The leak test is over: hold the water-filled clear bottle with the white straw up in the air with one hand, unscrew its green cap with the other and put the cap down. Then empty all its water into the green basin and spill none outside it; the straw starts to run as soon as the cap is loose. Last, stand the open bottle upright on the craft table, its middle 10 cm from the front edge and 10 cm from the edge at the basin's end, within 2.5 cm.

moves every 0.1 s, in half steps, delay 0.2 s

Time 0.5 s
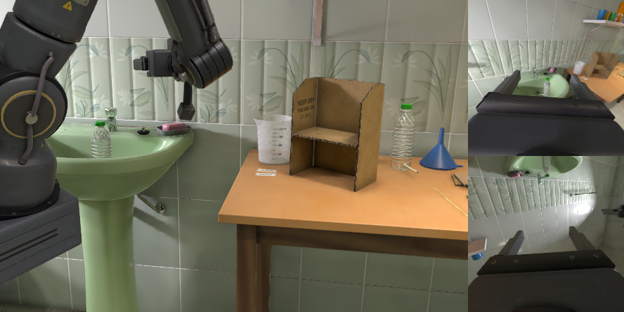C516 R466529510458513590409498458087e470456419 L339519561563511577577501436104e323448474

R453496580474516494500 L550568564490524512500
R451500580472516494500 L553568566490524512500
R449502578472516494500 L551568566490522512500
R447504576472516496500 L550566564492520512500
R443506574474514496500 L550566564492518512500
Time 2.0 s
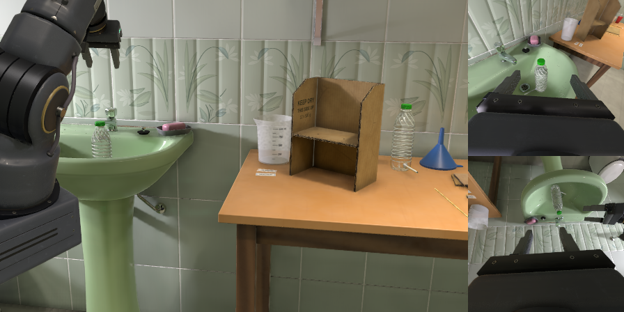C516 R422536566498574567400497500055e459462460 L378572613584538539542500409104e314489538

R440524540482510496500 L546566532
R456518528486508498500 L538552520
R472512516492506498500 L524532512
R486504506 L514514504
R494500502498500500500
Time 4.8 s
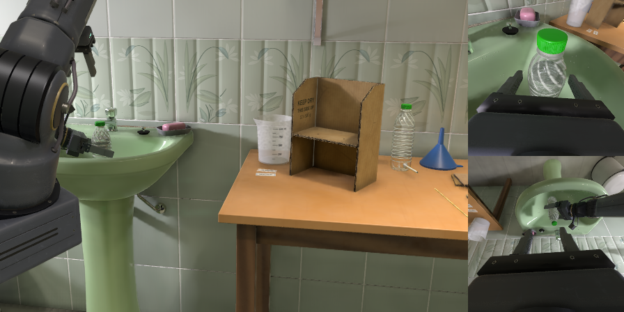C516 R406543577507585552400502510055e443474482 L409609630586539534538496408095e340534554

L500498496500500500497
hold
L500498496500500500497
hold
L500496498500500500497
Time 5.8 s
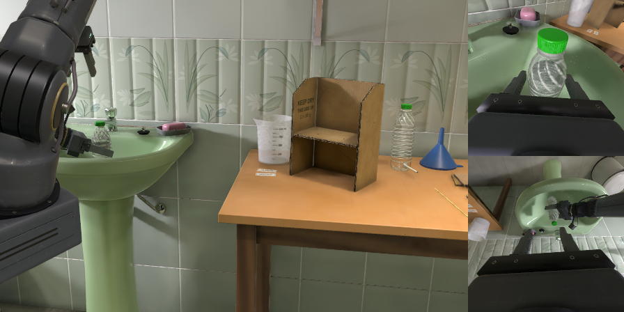C516 R406543577507585552400502510055e443474482 L409609630586539534538496408080e340534554

L500498496500500500497
hold
L502498496500500500497
L500498498
L500498498500500500497
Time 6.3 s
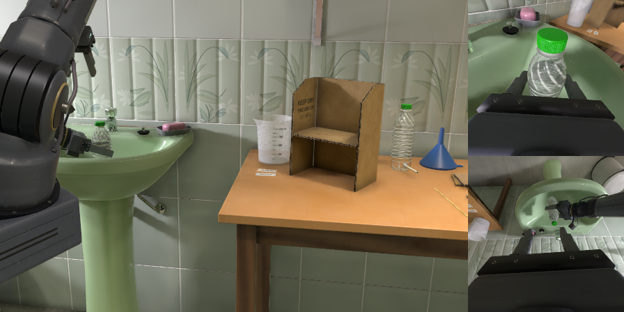C516 R406543577507585552400502510055e443474482 L409609630586539534538496408074e339534554

hold
L500498496500500500497
hold
L500496498500500500497
hold
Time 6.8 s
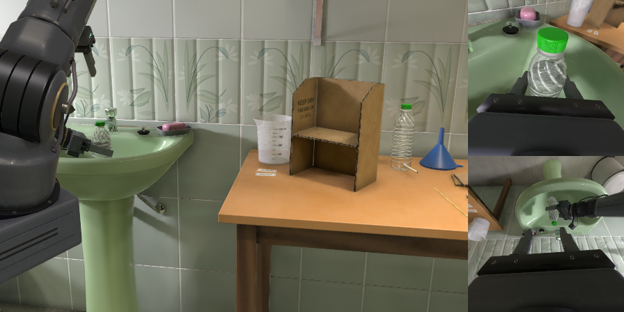C516 R406543577507585552400502510055e443474482 L409609630586539534538496408065e339534554

L502496498502500500497
hold
L500498496500500500497
hold
L502498496500500500497
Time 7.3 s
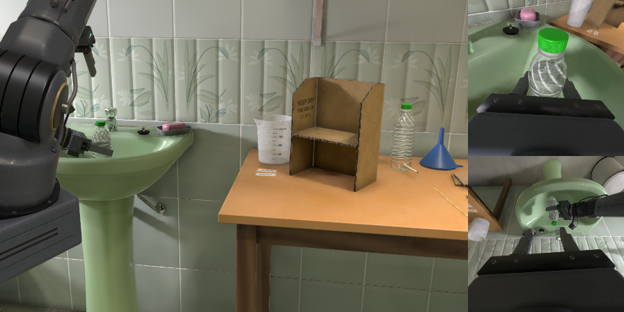C516 R406543577507585552400502510055e443474482 L409609630586538534538496408059e339534554

hold
L502498496500500500497
L500498498500500500497
L500498498500500500497
L500498498500500500497
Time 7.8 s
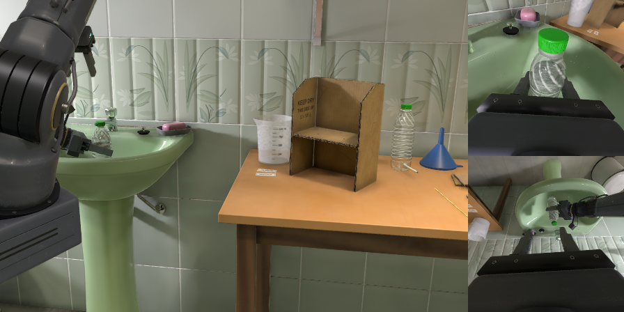C516 R406543577507585552400502510055e443474482 L409609630586538534539496408055e339534554

L502498496500500500497
L502498496500500500497
L502498496500500500497
L502498498500500500497
L502498498500500500497
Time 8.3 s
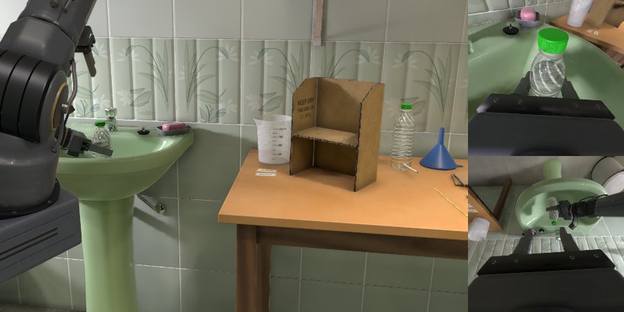C516 R406543577507585552400502510055e443474482 L408609630586538534539496408054e339534554

L500498496500500500497
L500498496500500500497
hold
R502498498 L502496498500500500497
R502500502 L502486496
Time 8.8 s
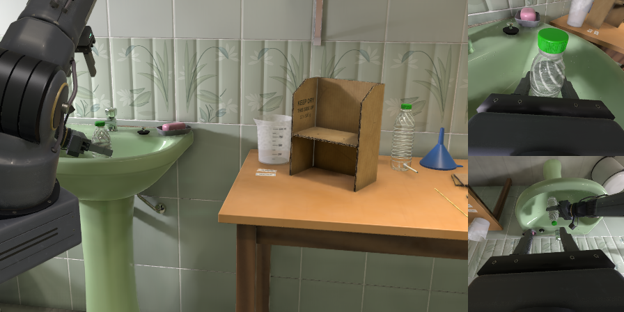C516 R406543577507585552400502510055e443474482 L408609630586539534539497408054e339534554

R500502508 L502472496502500500500
R498506518 L504442492510500498497
R498508528 L504424486518500498500
R498510534502500500500 L506418478528500496500
R498512534 L508430474532500496500
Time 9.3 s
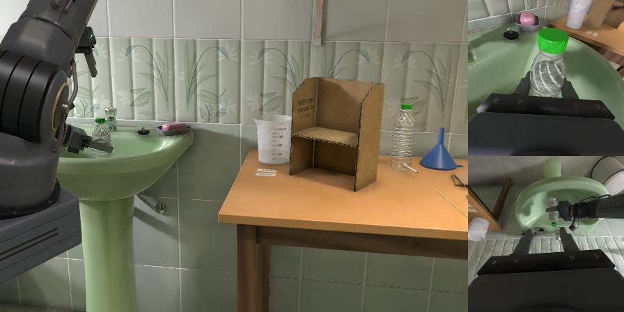C516 R406544579507585552400502510055e442476484 L409605629586538535538499408053e338529554

R500516534 L512442472534500496500
R500516534 L510452472534500496497
R500518532 L510458470536500496500
R500520530 L510460470536500496500
R500522528 L510468472532500496500
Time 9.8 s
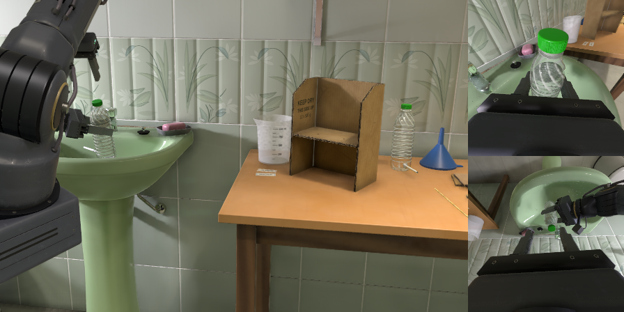C516 R405547588507585552400502510055e438484490 L411589624586526543539520410053e326520552

R502524528 L510472476528500496500
R502524524 L506480482520502498500
R502522518 L504486486514502498500
R502516510
R502508504
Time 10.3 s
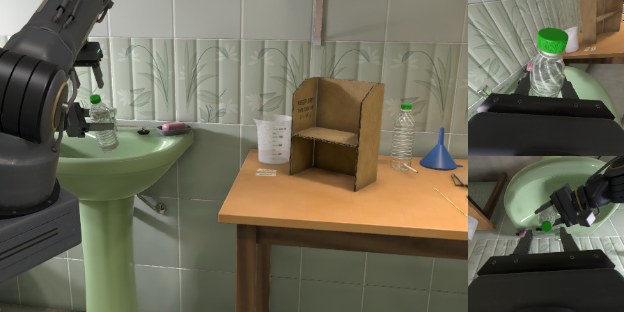C516 R405554597507585552400502510055e435493496 L413581618587510549540543419053e319522551

R502504500
hold
hold
hold
hold
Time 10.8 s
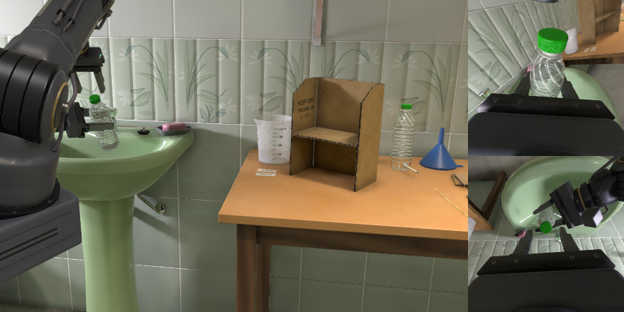C516 R405557599507585552400502509055e434496497 L413581617587508549540545420053e318523551

hold
L502494496
hold
L502494496502500500500
hold
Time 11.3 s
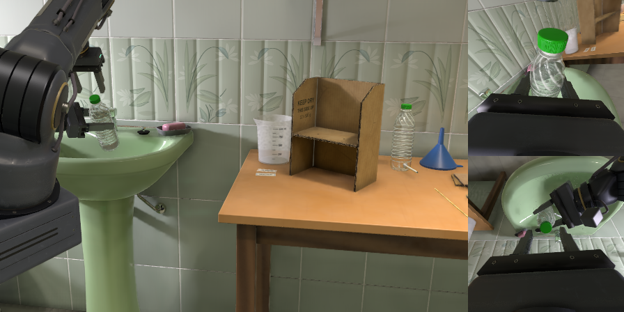C516 R406557599507585552400502510055e434496497 L414581617587509549540545420053e318523551

hold
R502502502500512508493
R502506506500528518500
R500506504502556534500
R500502498506580548496
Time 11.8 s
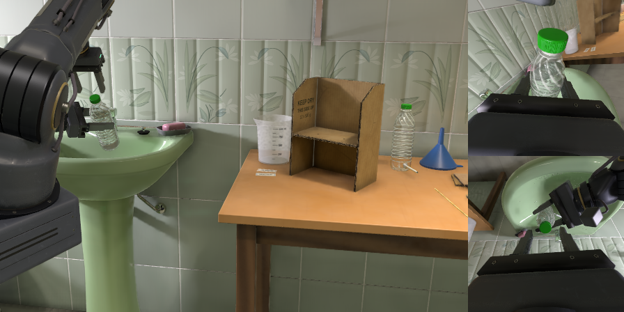C516 R406557600507585552401501512055e433496498 L414581617587508549540546421053e318522551

R502498496508596556500
R502496496510600560500
R500498496510600560500e488494498
R500498496510598558500
R500498496508598558500
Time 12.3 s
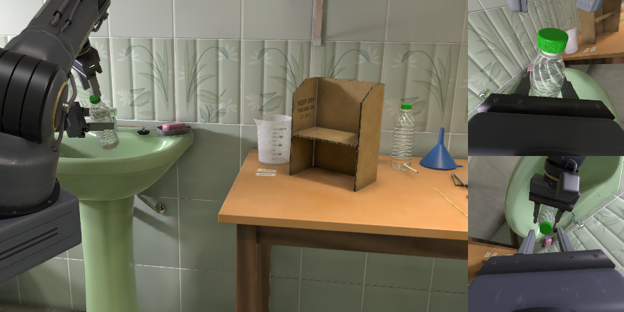C516 R406558601507586551439463570044e431497498 L414581617587508549540546421053e318522551

R502500498508594556500
R502508502506572544500
R502516508504548530500
R502520510504538522500
R504520510504532518500
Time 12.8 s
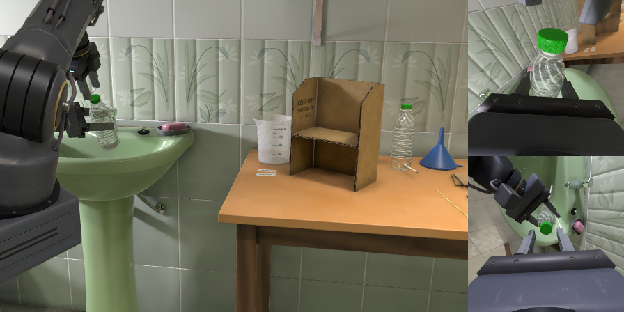C516 R406559601507586551528449581044e429496498 L414581617587508549540546421053e318522551

R502516506502528516500
R502510504502520512500
R500504500502512508500
hold
R502498496500500500500
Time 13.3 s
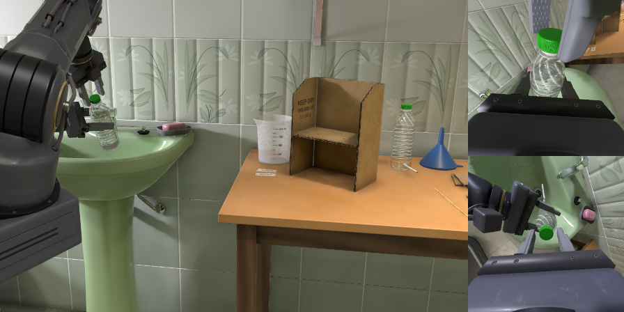C516 R406564604507586551557455568044e427502500 L414581617587508549540546421053e318522551

R502498496500498500493
hold
R502498496500500500500
R500498496
hold
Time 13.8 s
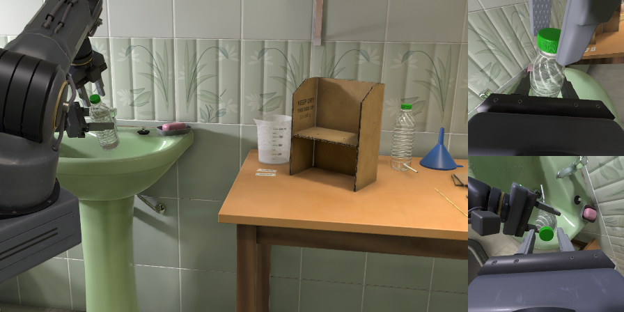C516 R406564604506586551559455567044e427502500 L414581617587508549540546421053e318522551

R500498496500500500493
hold
R500498496500500500493
hold
hold
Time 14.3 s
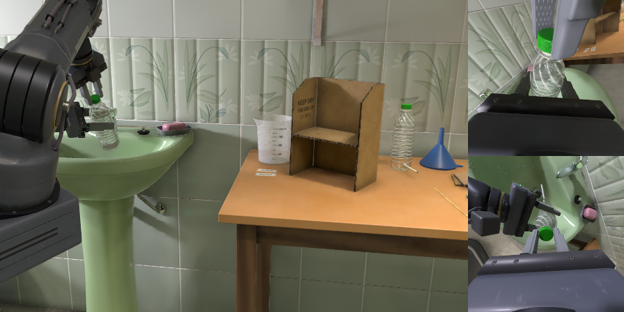C516 R406564604507586551559455567030e427502500 L414581617587508549540546421053e318523551

hold
R502498496502500500493
hold
R502498496500500500500
hold
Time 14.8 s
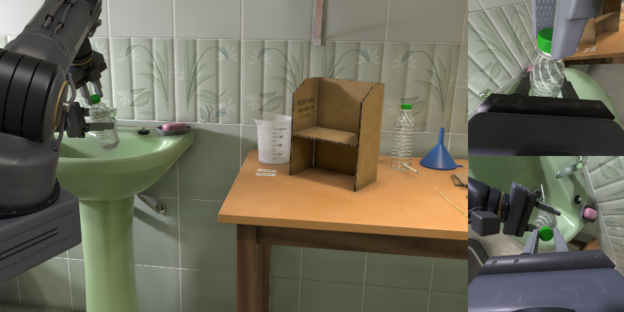C516 R406564604507586551559455567029e427502500 L414581617587508549540546421053e318523551

R500498496
hold
hold
hold
R500498494
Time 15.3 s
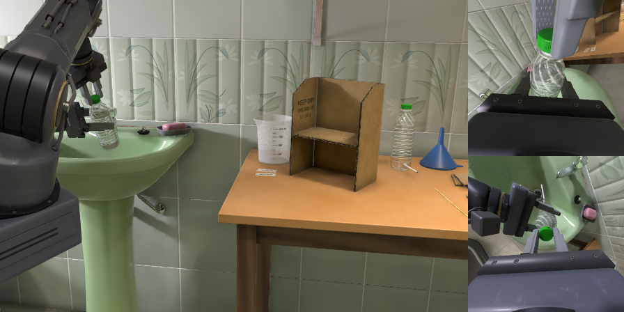C516 R406564604507586551559455567029e427502500 L414581617587508549540546421053e318523551

hold
hold
hold
R500498496498484490500
R500498496496462478500
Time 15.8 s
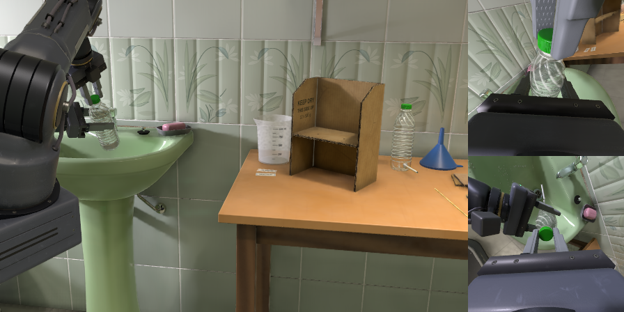C516 R406564604507586551559455567029e427502500 L414581617587508549540546421053e318523551

R502496496496436462500
R504496496494418450500 L500498498500500502497
R502496494494404442500e500502504 L500498496
R502496496492402440500
R502494496494402440500 L500496496500502500500
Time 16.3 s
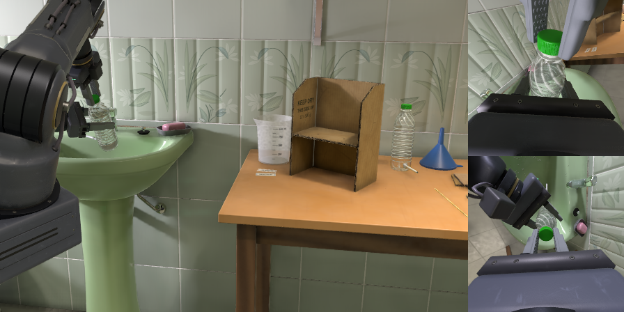C516 R406564604506586551526449582029e428502500 L414580617586508550541546421053e318523551

R502496496494404442500 L500498496500502500497
R502496496492402442500
R502496496492404442500 L500498498500500500497
R500494498494404444500 L500496498500500500497
R500494496492404442500 L500496496502500500497
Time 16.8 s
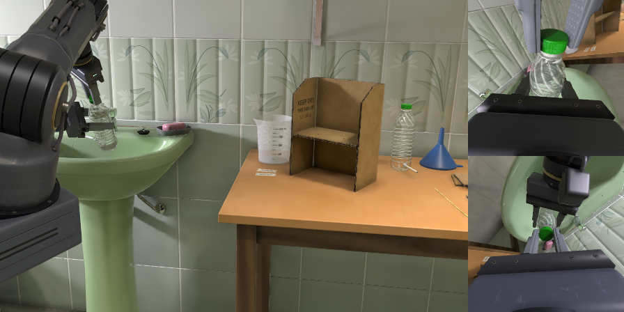C516 R406564604507586551425471559029e429503501 L414581617587509549540546421052e318522551

R500496496492406444500
R500496496492404442500 L502498496502500500497
R500496496492402442500
R500496496492404442500
R498496496492404444500e496504502
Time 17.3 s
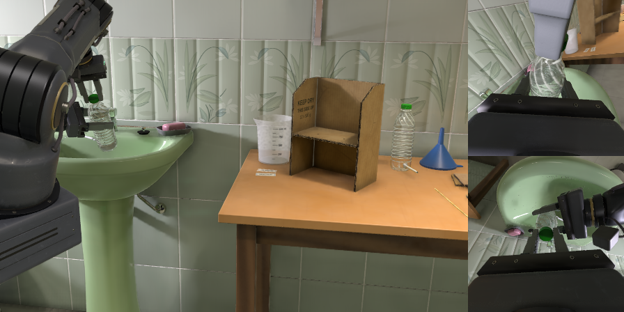C516 R406564604507586551404519480029e431505501 L414581617587509549540545420052e318522551

R498496496492404444500
R498494496492402442500
R500496494492404442500
R500496494492404442500
R500496494490404444500
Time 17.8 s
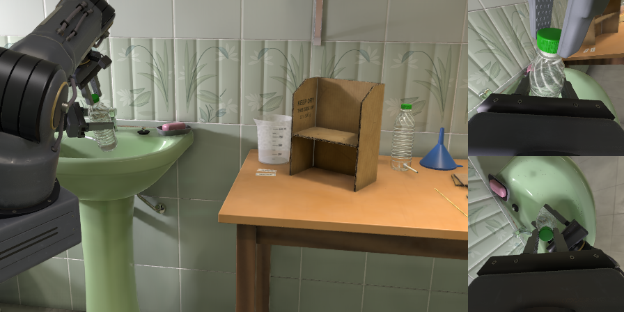C516 R406564604507585552461550422029e432505501 L414581617587508549540545420052e318522551

R498496496490402442500
R498496496492404442500
R500496494492406442500
R500496494492404442500
R500496494490404440500
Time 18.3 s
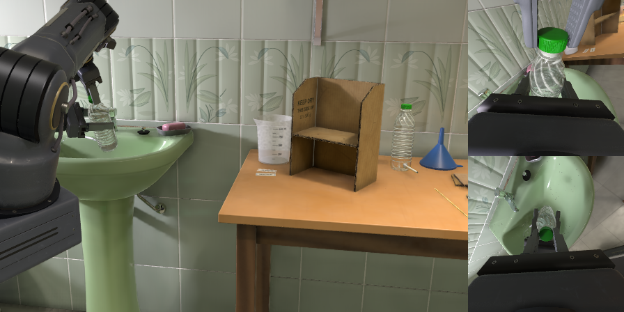C516 R406564604506585552565536433029e433506501 L414581617587508548540544420052e318522551

R500496494492408442500
R502496494494426454500
R502496496496448468515
R502496496496472482500
hold
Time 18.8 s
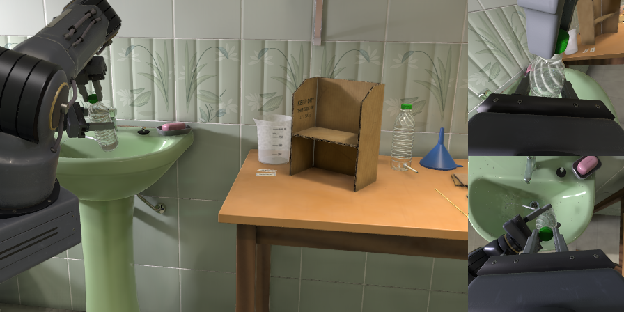C516 R406564604506585552600491503029e435507502 L414581617587508548540545420052e318522551

R502498494500500498500
R502500496502508502500 L500494498
R502498496504536520500
R500498496506566540500e490496500
R502498496508584552500
